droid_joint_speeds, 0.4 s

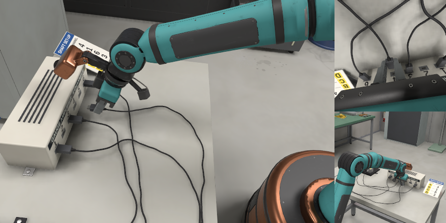R joints 22 20 95 5 40 -10, 861 -311 50, 41 -11 -91, 26 97 0, 19. Camera 823 246 628, -19 -65 -73, -98 19 9

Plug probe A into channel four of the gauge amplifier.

[0.00, 0.05, -0.07, 0.00, 0.02, 0.01, 1.00]
